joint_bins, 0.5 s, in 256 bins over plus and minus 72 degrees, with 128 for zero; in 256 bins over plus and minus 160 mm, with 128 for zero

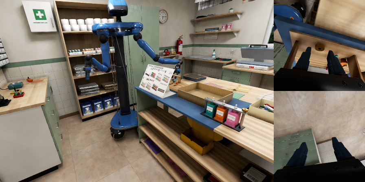R joints 46 -3 134 0 -112 34, 326 -471 181, 22 -23 -95, 96 20 18, 69. L joints 65 35 50 23 -108 -134, 348 604 47, 17 -50 -85, 95 33 0, 46. Torso joints 796. Base. Camera 1833 -391 555, -89 28 -36, 32 95 -5

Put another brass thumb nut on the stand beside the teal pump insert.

128 128 128 128 128 128 186 126 126 126 128 133 128 124 128 128 128 128
